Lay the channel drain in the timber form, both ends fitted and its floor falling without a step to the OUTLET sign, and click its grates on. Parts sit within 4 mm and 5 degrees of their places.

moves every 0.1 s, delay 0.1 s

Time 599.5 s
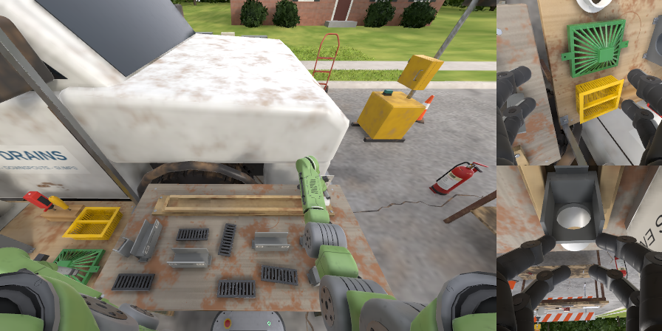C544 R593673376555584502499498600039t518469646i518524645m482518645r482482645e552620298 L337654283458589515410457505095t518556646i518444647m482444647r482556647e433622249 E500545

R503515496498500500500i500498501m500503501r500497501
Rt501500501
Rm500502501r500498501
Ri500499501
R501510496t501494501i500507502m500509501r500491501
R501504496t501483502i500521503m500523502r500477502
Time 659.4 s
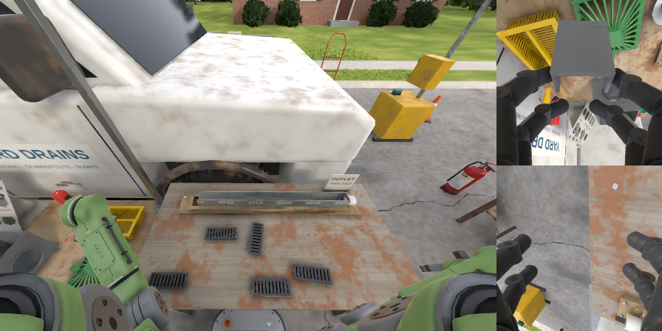C545 R657650282543589516410542505095t519445647i518556647m482556647r482445647e566628250 L356651317450585514472500404051t518536647i518469647m482482645r482519645e437625255 E500545

Lt500486497m500506498 B499526500
Lt500489498i500517496m500499500r500501500 B499512501
Lt500491498i500514497m500494502r500506502
Lt500493499i500511498m500492503r500508503
Lt500493499m500493502r500507502
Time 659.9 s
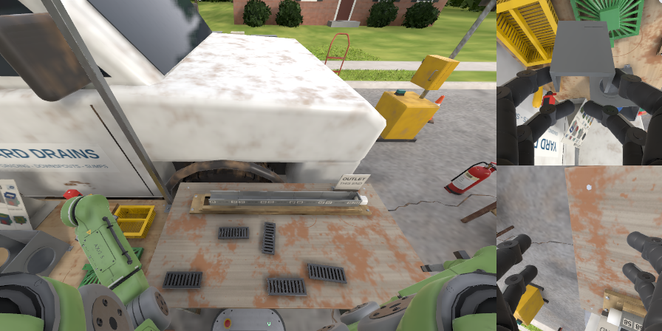C545 R657650282543589516410542505095t519445647i518556647m482556647r482445647e566628250 L357651317450585514472500404051t518536647i518469647m482485644r482515644e437625255 E500545

Lt500491498i500514497m500499500r500501500
Lt500487498i500519495m500506498r500494498
Lt500484497i500523494m500511497r500490497
Lt500483497i500525493m500511497r500489497
L500499499t500485497i500522494m500505498r500495498
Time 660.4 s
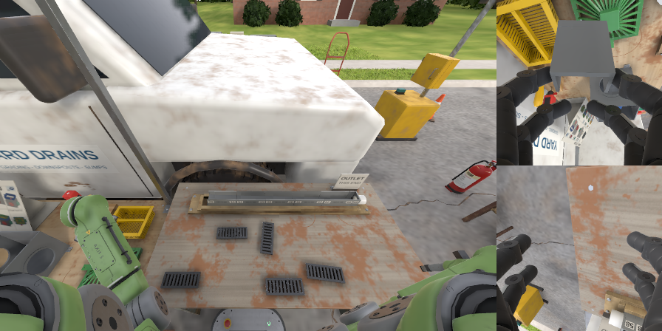C545 R656650282542589516409542505095t519445647i518556647m482556647r482445647e564628250 L356651317450585514472499404051t518536647i518469647m482486643r482514644e436625255 E500545

Lt500488498i500518496m500497501r500503501
Lt500491499i500515497m500492503r500508503
L505500501500504500500t500493499i500512497m500490503r500510503
L509501505500510500500t500493499i500511498m500492502r500508502
L516503510499517500500t500494499i500510498m500494501r500506501
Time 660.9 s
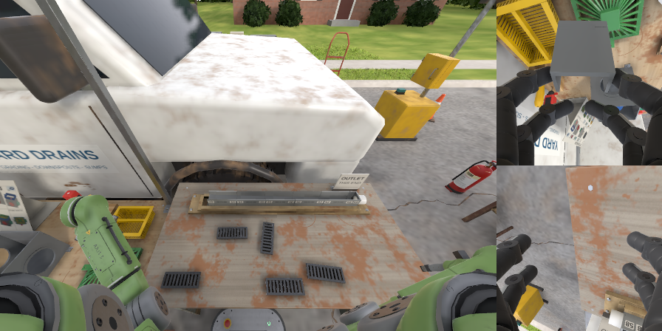C545 R656650282542589516409542505095t519445647i518556647m482556647r482445647e564628250 L356651318450585515470499405051t518536647i518469647m482485644r482515644e435625255 E500545

L524504515499524500500t500491498i500513497m500499500r500501500
L530505518499530500500t500488497i500518495m500506498r500494498
L532506519499532501500t500483497i500525493m500513496r500487496
L532506520499533501500t500481496i500528491m500515495r500485495
L532506521499533500500t500482496i500526492m500509497r500491497
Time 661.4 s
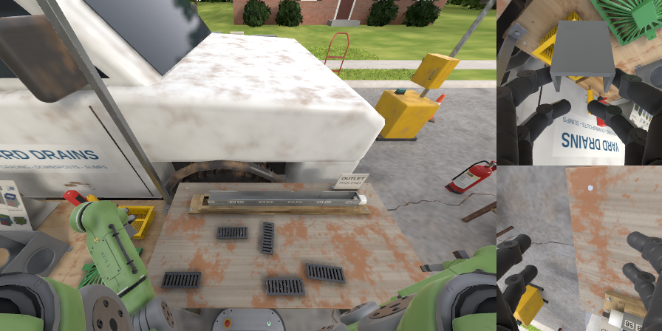C545 R656650282542589516409542505095t519445647i518556647m482556647r482445647e564628250 L372654328463585537426496433050t518536647i518469647m482488643r482512643e441628250 E500545

L531506521500533500500t500485497i500522494m500499500r500500501
L531506521500533501500t500489498i500517496m500493503r500507503
L531506521500533501500t500491499i500514497m500490504r500510504
L531506521499533501500t500493499i500512498m500490504r500510503
L531506521500533501500t500493499i500510498m500492502r500508502
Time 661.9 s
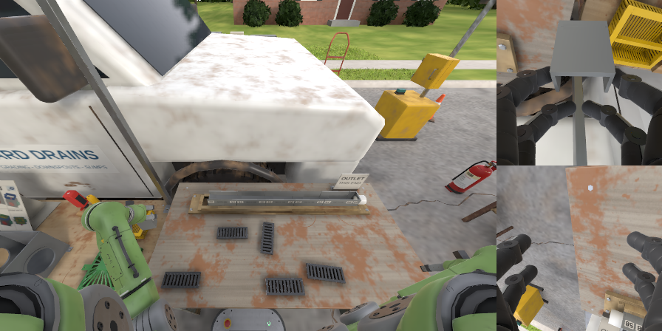C545 R656650282542589516409542505095t519445647i518556647m482556647r482445647e564628250 L388657340486585550402495483051t518536647i518469647m482488643r482513644e441629250 E500545

L531506522500534501500t500493499
L531506522500534501500t500492499i500512497m500499500r500502500
L531506522500533501500t500489498i500517496m500505498r500495498
L531506522501533501500t500485497i500523493m500511496r500489496
L532505522501533500500t500484497i500524493m500511496r500489496
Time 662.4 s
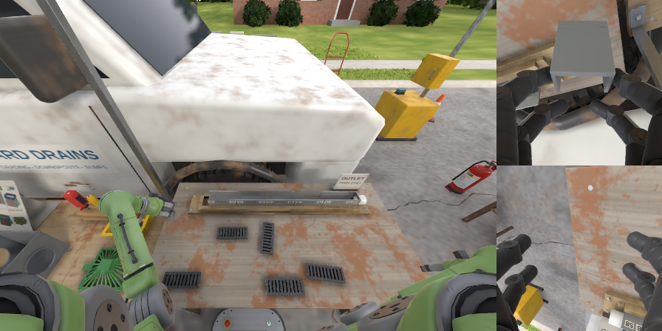C545 R656650282542589516409542505095t519445647i518556647m482556647r482445647e564628250 L409661353519586548414492550051t518536647i518469647m482483644r482518645e435628262 E500545

L532505522501533500500t500485497i500522494m500506498r500494498
L531505522501533501500t500487498i500519495m500499501r500501501
L531505523501532501500t500489498i500515496m500494502r500506502
L532505523501532501500t500491499i500513497m500491503r500509503
L531505522502531500500t500493499i500511498m500492503r500508503
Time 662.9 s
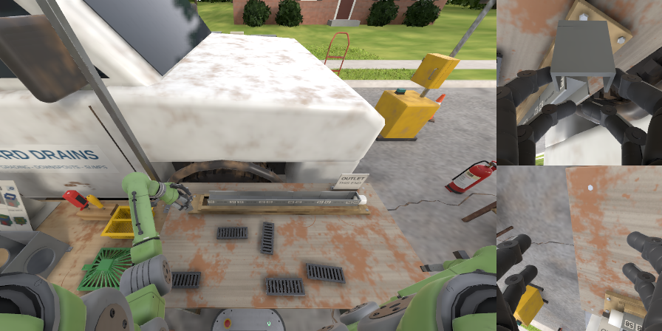C545 R656650282542589516409542505095t519445647i518556647m482556647r482445647e564628249 L427665366543586529459490591051t519536647i518469647m482488643r482513643e431623280 E500545

L529504520502529500500m500495502r500505502
L523503515501523500500t500489498i500515496m500501499r500499499
L516501510501516500500t500486497i500520495m500507497r500493497
L508500505501509500500
Lt500486497i500521494m500506498r500494498
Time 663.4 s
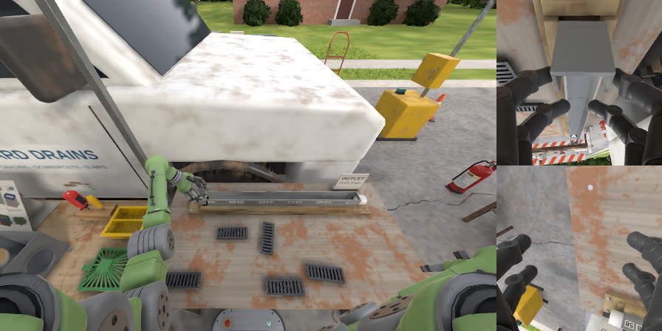C545 R656650282542589516409542505095t519445647i518556647m482556647r482445647e564628249 L439667373552585510500489599051t519536647i518469647m482484644r482517644e430617293 E500545

Lt500487498i500519495m500501500r500499500
Lt500489498i500517496m500498501r500502501
Lt500490499i500515497m500495502r500505502
Lt500492499i500513497m500494502r500506502
L500500499t500488498i500518496m500499500r500501500
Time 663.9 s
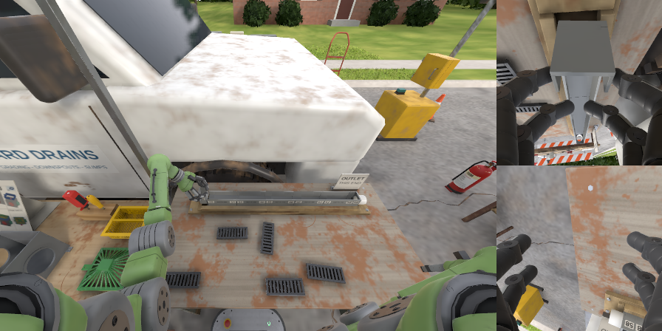C545 R656650282542589516409542505095t519445647i518556647m482556647r482445647e564628249 L440667374552585509503488599051t519536647i518469647m482486644r482515644e430616295 E500545

L501503499500500498500t500480495i500528491m500512495r500488495
L502506498500500496500t500471492i500540484m500524489r500476489
L501508498t500470490i500542481m500523488r500476488
L501507498t500472492i500540484m500513494r500487494
L500503497t500477493i500534487m500507497r500493497
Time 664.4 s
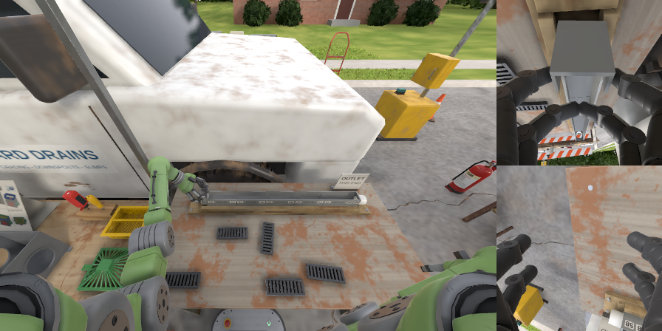C545 R656650282542589516409542505095t519445647i518556647m482556647r482445647e564628249 L441670374555583508502488599049t519535647i518470647m482495640r482506640e430617295 E500545

L500502496499500500500t500480495i501530490m500502499r500498499
L500505500495500500500t500483496i501526492m500499500r500501500
L500509505492500501500t500485497i501524493m500497501r500503501
L500511506493499503500i501523493
L500511504495499504500t500484497i501525493m500500501r500500501
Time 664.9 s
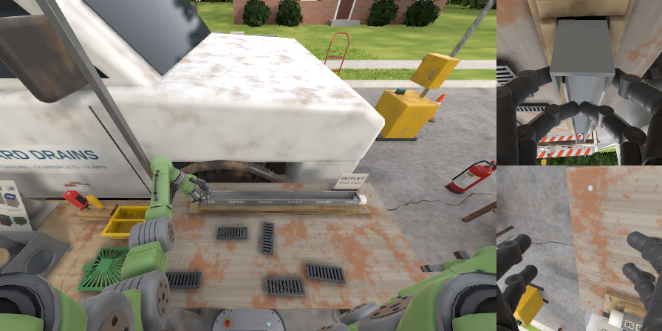C545 R656650282542589516409542505095t519445647i518556647m482556647r482445647e564628249 L441673374554584503503495600050t519535647i518469647m482493641r482508641e429615299 E500545

L500506501497500503500t500482496i501527491m500502499r500498499
Lm500503499r500497499
Li501526492m500502499r500498499
Li501526492m500501500r500499500
Lt500488498i501517496
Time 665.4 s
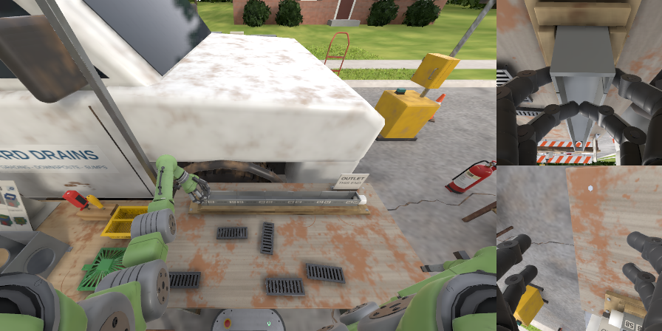C545 R656650282542589516409542505095t519445647i518556647m482556647r482445647e564628249 L441676376551586499502500600050t519535647i518469647m482493641r482507641e429613303 E500545

Lt500497500i500504500m500501500r500499500
L500500498t500501500i500499500m500499500r500501500
Lt500502500i500499500m500498500r500502500
Lt500502500i500499500m500497500r500503500
L499499499t500502500i500498500m500497500r500503500
Lt500506499i500494499m500488502r500512502
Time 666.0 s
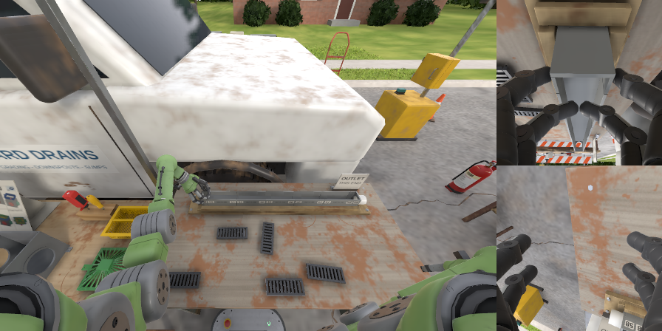C545 R656650282542589516409542505095t519445647i518556647m482556647r482445647e564628249 L441676375551586499502500600055t519538647i518467647m482491641r482509641e430613302 E500545

Lt500511499i500489499m500474504r500526504
L500496498t500515500i500486500m500466505r500534505
L502488496t500517500i500483499m500466503r500533503
L509480490t500514500i500486500m500475501r500525501
L521477477500500501500t500507500m500485500
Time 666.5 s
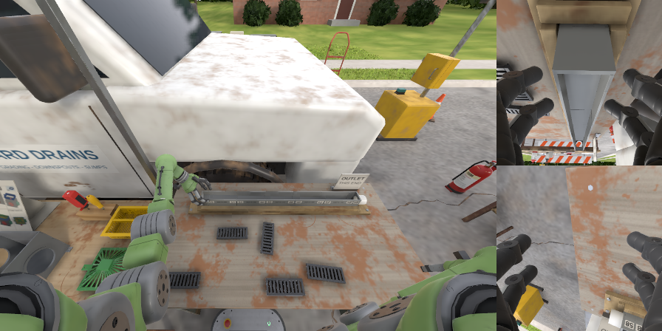C545 R656650282542589516409542505095t519445647i518556647m482556647r482445647e564628249 L442673374551586499502500600090t519557647i518450647m482455647r482545647e431613300 E500545

L533480464500500501500t500501500
L541489456500500501500t500497500r500503500
L545498453500500501500t500495500
L546505452499500501500
L545509452
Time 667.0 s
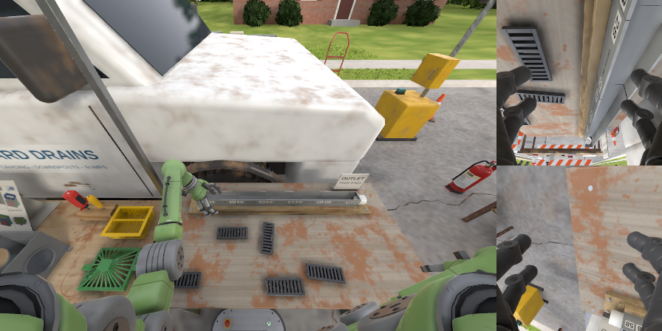C545 R656650282542589516409542505095t519445647i518556647m482556647r482445647e564628250 L461667355548588501501499600097t519557647i518444647m482445647r482556647e442622276 E500545

L545512453499501501500
L545512452
L545512451499500501500
L545511451
L544512452499500501500
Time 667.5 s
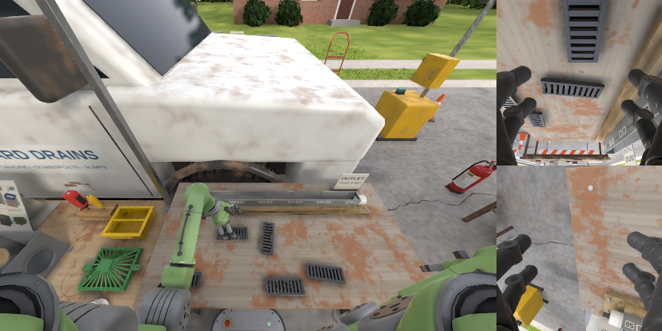C545 R656650282542589516409542505095t519445647i518556647m482556647r482445647e564628249 L486673329545589500501500600096t519556647i518444647m482445647r482556647e447628251 E500545

L544512452
L544511453500500501500
L544512453500500501500
L544512452
L544511453500500500500
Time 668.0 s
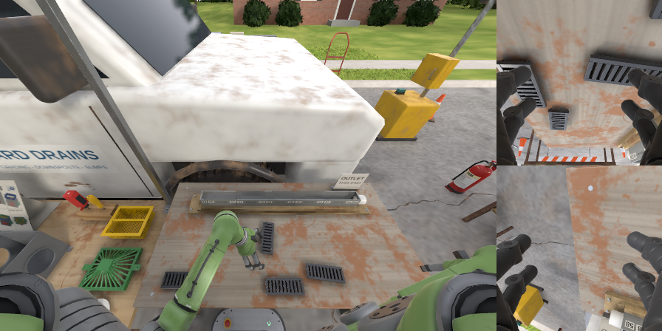C545 R656650282542589516409542505095t519445647i518556647m482556647r482445647e564628250 L510680304542591500500500600096t519556647i518444647m482445647r482556647e442630238 E500545

L541511455499500501500
L536509461
L527507471500500500500
L517505481
L508502490
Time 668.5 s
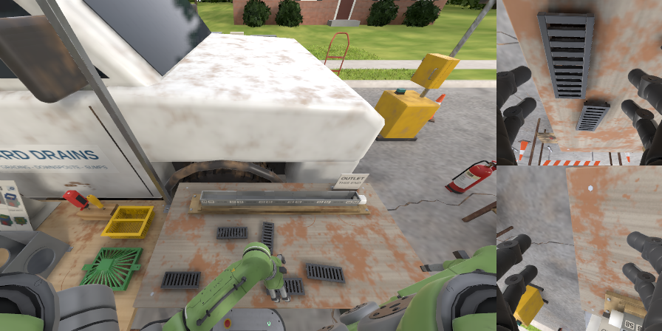C545 R656650282542589516409542505095t519445647i518556647m482556647r482445647e564628250 L529684284540592501500499600096t519556647i518444647m482445647r482556647e441631240 E500545

hold
hold
hold
hold
hold
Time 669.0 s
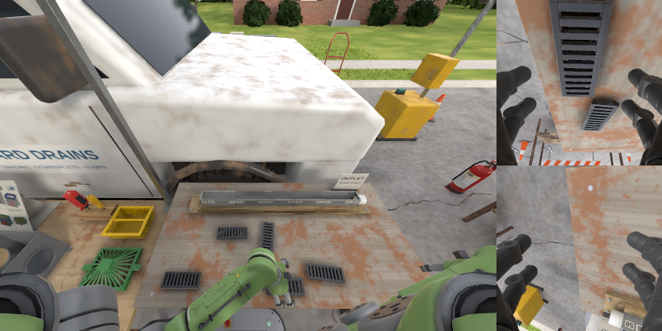C545 R656650282542589516409542505095t519445647i518556647m482556647r482445647e564628250 L530685283540592500500500600096t519556647i518444647m482445647r482556647e441631240 E500545

L499499501
hold
hold
L501506499t500499500m500501500r500499500
L503512498t500493500i500506500m500506500r500494500
L506516498t500488500i500511500m500512500r500488500
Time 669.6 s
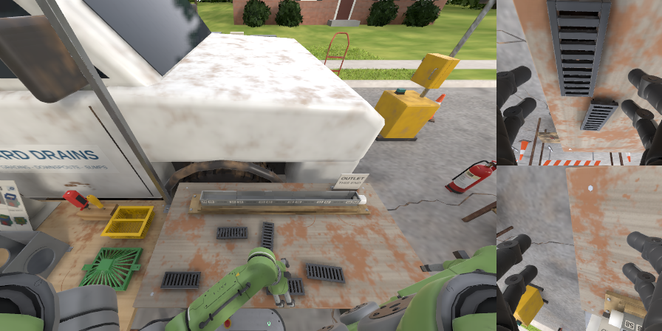C545 R656650282542589516409542505095t519445647i518556647m482556647r482445647e564628250 L530686283540592500500500600096t519556647i518444647m482445647r482556647e441631240 E500545

L507519499i500511500m500512500r500488500
L506516499t500493500i500511500m500512500r500488500
L504512499t500496500i500511500m500512500r500488500
L502507499t500496500i500512500m500512500r500488500
L501503500t500495500i500512500m500511500r500489500
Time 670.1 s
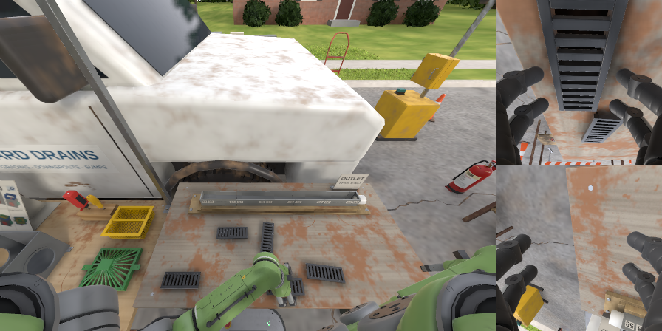C545 R656650282542589516409542505095t519445647i518556647m482556647r482445647e564628250 L534694282540592500500500600069t519543647i518458647m482460647r482540647e443634241 E500545

Lt500492500i500505500m500505500r500495500
Lt500488500i500505500m500504500r500496500
Lt500496500i500507499m500507499r500493499
Lt500482495i500531490m500529490r500471490
L497500500t500468488i500550475m500546476r500454476
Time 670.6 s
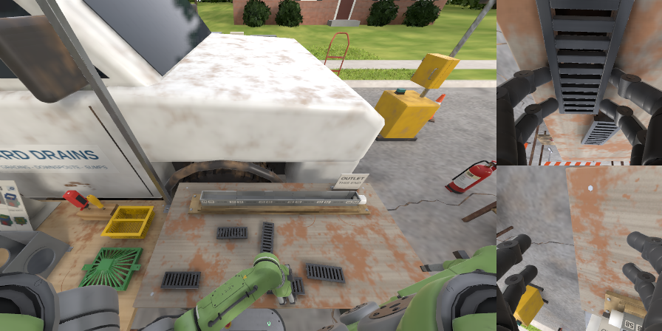C545 R656650282542589516409542505095t519445647i518556647m482556647r482445647e564628250 L534695283540592500500500600052t519535647i518467647m482471647r482530647e444634242 E500545

L492497508t500462484i500553469m500545472r500455472
L486493517t500467488i500546477m500520489r500480489
L477489530501500500500t500474492i500538485m500510497r500490497
L469486540502500500500t500482495i500529490m500502501r500498501
L464484546502500500500t500488497i500521494m500495503r500505503
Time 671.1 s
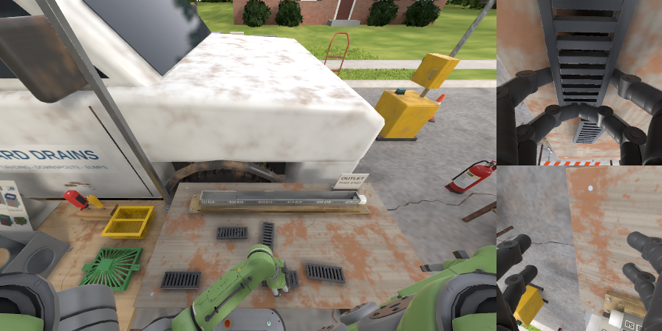C545 R656650282542589516409542505095t519445647i518556647m482556647r482445647e564628250 L527692293540591501500499600049t519535646i518470646m482495639r482506639e444633241 E500545

L463483549502500500500t500491499i500515497m500491504r500509504
L462482550502500501500t500493499i500511498m500489504r500511504
L461482551502500501500t500493499m500491503r500509503
L461482551503500500500t500489498i500515496m500499500r500501500
L461483550t500483496i500523493m500509496r500491496
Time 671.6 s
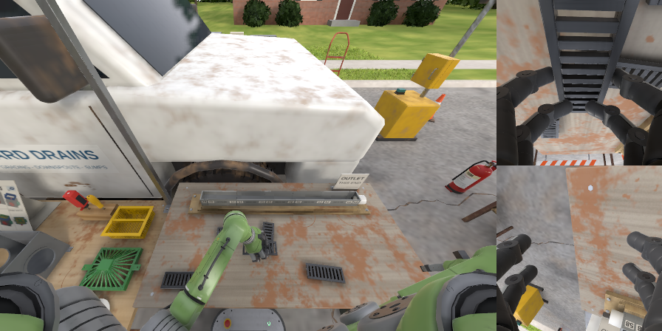C545 R656650282542589516409542505095t519445647i518556647m482556647r482445647e564628250 L507683319541591503500496600051t519537646i518470646m482484644r482517644e449631249 E500545

L461482550502500501500t500479495i500529490m500516493r500484493
L461482551503500501500
L461482551t500477495i500531490m500509497r500491497
L461482550502500501500t500481496i500527492m500502500r500498500
L461482549503500501500t499484497i500522494m500498502r500502502
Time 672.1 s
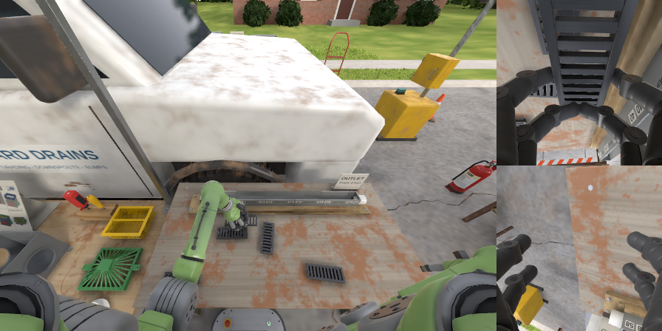C545 R656650282542589516409542505095t519445647i518556647m482556647r482445647e564628250 L488674344541591506501493600050t519536646i518470646m482494640r482506640e450628265 E500545

L462483548t499487498i500519496m500495503r500505503
L464485546502499500500t500490499i500515497m500492503r500508503
L467490542503499500500t500492499i500512498m500491503r500509503
L476499530t500493499i500510498m500491502r500509502
L485506518t500492499i500512498m500495501r500505501
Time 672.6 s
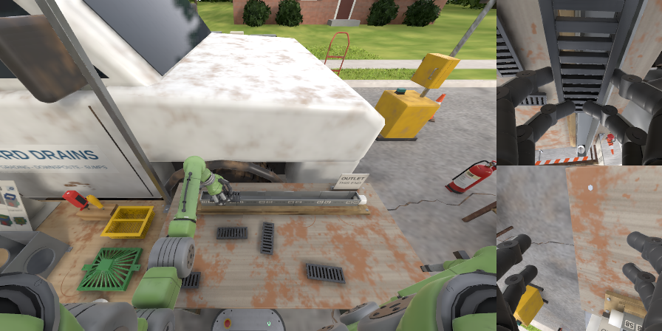C545 R656650282542589516409542505095t519445647i518556647m482556647r482445647e564628249 L467667372541591509501490599051t518536647i518469647m482486644r482515644e444618290 E500545

L494506507t500488498i500517496m500502499r500498499
Lt500483497i500523494m500511497r500489497
Lt500480495i500529491m500516494r500484494
Li500528492m500512496r500488496
Lt500485497i500523494m500501500r500499500
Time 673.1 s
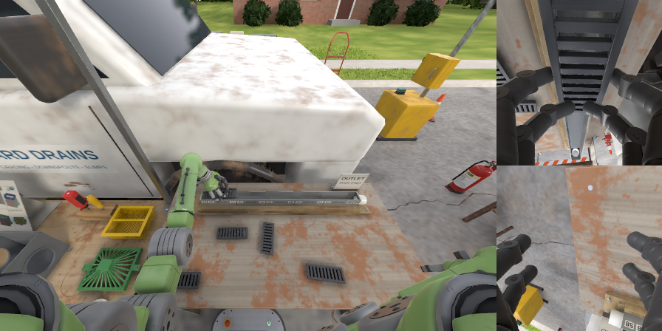C545 R656650282542589516409542505095t519445647i518556647m482556647r482445647e564628249 L465669375541591510500489599050t518535647i518469647m482493641r482507641e443618292 E500545

Lt500489498i500518496m500494503r500506503
L499501499501500500500t500492499i500513498m500490504r500510504
L498504499501500498500t500494499i500511498m500489503r500511503
L498506498501499498500t500495499i500510498m500491502r500509502
L499506498i500509498m500493501r500507501
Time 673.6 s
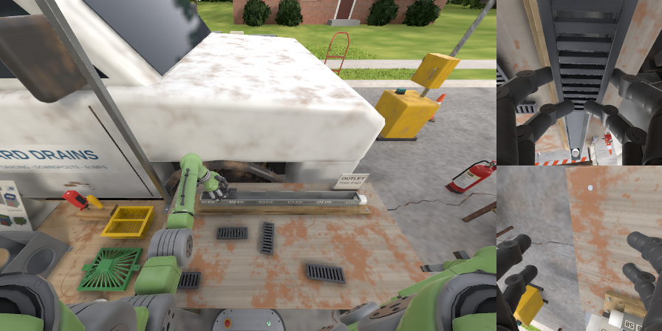C545 R656650282542589516409542505095t519445647i518556647m482556647r482445647e564628249 L465670375542590511500488599051t518536647i518468647m482484645r482516645e443619291 E500545

L499505497t500492499i500512498m500499500r500501500
L500502496t500487498i500518496m500507498r500493498
L500501497498500500500t500480496i500527492m500517494r500483494
L500501500495500500500t500476494i500532489m500521491r500479491
L499502502493500500500t500479495i500529491m500512495r500488495
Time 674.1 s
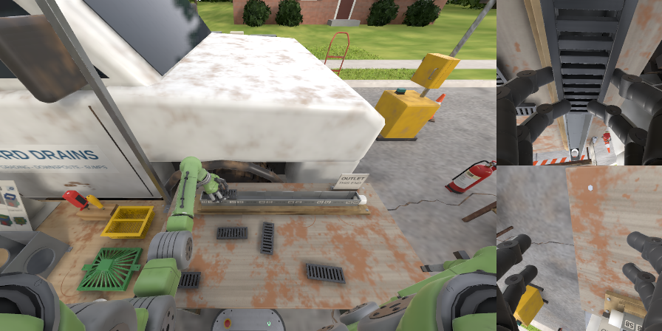C545 R656650282542589516409542505095t519445647i518556647m482556647r482445647e564628249 L465672375542590511499489599050t518536647i518470647m482487643r482514643e443619291 E500545

L498503503492500500500t500484497i500522494m500499501r500501501
L498502502494500500500t500487498i500517496m500494503r500506503
L498500500t500490498i500514497m500491503r500509503
L498500499t500492499i500512498m500490503r500510503
Lt500494499i500510498m500491503r500509503
